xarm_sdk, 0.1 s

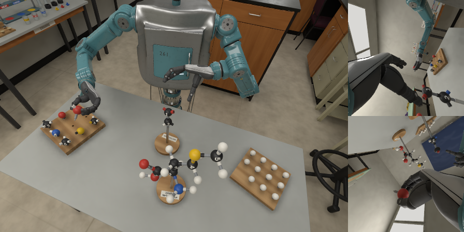R 535 -308 262, 96 -16 23, 19 98 -9, 28, tips 15 26 124, 24 68 126, 7 69 126. L 435 52 324, 47 -56 -69, 26 83 -50, 96, tips 15 12 123, 24 -105 124, 6 -106 125. Base. Camera 951 66 779, -64 -3 -77, -10 99 5
right.set_servo_cartesian([534.9, -308.3, 261.5, -21.5, 75.7, -31.8])
right.set_gripper_position(249)
right.move_thumb(15.2, 25.5, 124.4)
right.move_index(23.6, 68.4, 125.7)
right.move_middle(6.7, 68.9, 125.5)
left.set_servo_cartesian([435.4, 52.3, 323.7, -144.1, 32.2, -176.2])
left.set_gripper_position(850)
left.move_thumb(15.2, 11.8, 123.1)
left.move_index(23.7, -105.3, 124.5)
left.move_middle(6.3, -105.6, 125.0)
base.move(0.0, 0.0, 0.0)

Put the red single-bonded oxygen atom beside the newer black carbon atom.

right.set_servo_cartesian([538.7, -259.6, 309.8, -13.2, 67.6, -13.4])
right.set_gripper_position(119)
right.move_thumb(15.9, 33.7, 122.6)
right.move_index(22.9, 63.3, 124.6)
right.move_middle(6.6, 65.0, 124.4)
left.set_servo_cartesian([435.6, 52.3, 323.6, -144.1, 32.2, -176.3])
left.move_thumb(15.6, 11.7, 122.8)
left.move_index(23.6, -104.4, 124.5)
left.move_middle(6.2, -106.2, 124.7)
base.move(-0.1, 0.1, 0.0)
